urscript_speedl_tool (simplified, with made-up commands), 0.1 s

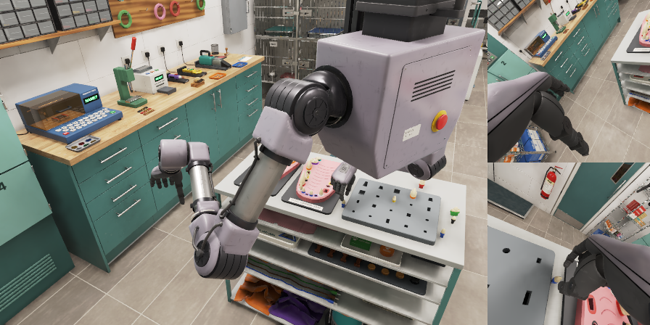R 371 857 1114, -1 100 0, -74 -1 -67, 16, tips 15 25 124, 22 68 125, 5 44 74, -11 40 66, -27 38 59. L -255 625 869, 0 100 0, 52 0 -85, 96, tips 15 12 123, 26 -105 124, 5 -106 125, -16 -106 122, -40 -102 103. Base. Camera 922, -3 52 85, 100 5 0

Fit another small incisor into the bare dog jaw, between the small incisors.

right: speedl(in_tool([0.000, 0.000, 0.000, 0.00, 0.00, 0.00]), a=5)
right: rq_move(210)
right: set_thumb([0.000, 0.000, 0.000])
right: set_index([0.000, 0.000, 0.000])
right: set_middle([0.000, 0.000, 0.000])
right: set_ring([0.000, 0.000, 0.000])
right: set_little([0.000, 0.000, 0.000])
left: speedl(in_tool([0.000, 0.000, 0.000, 0.00, 0.00, 0.00]), a=5)
left: rq_move(0)
left: set_thumb([0.000, 0.000, 0.000])
left: set_index([0.000, 0.000, 0.000])
left: set_middle([0.000, 0.000, 0.000])
left: set_ring([0.000, 0.000, 0.000])
left: set_little([0.000, 0.000, 0.000])
set_base([0.000, 0.000, 0.00])
